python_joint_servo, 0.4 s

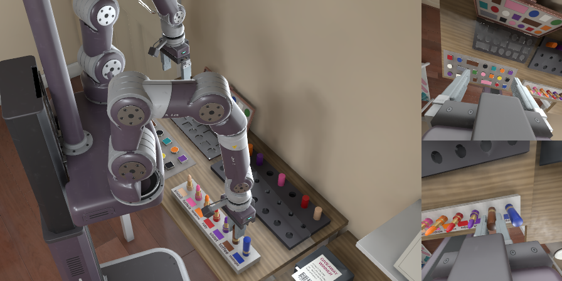R joints 13 6 76 90 0 8 -29, 305 -245 82, 0 0 -100, 27 -96 0, 20. L joints 20 5 18 134 0 23 0, 294 275 254, 1 0 -100, 35 -94 0, 94. Torso joints 799. Base. Camera -28 -1000 1260, 23 67 -71, 94 -33 -1
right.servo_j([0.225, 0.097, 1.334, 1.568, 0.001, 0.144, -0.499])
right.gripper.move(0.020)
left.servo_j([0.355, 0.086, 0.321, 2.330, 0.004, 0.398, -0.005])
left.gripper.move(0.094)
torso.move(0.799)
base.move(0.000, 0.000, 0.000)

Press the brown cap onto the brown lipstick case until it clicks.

right.servo_j([0.225, 0.098, 1.331, 1.567, -0.001, 0.151, -0.496])
right.gripper.move(0.034)
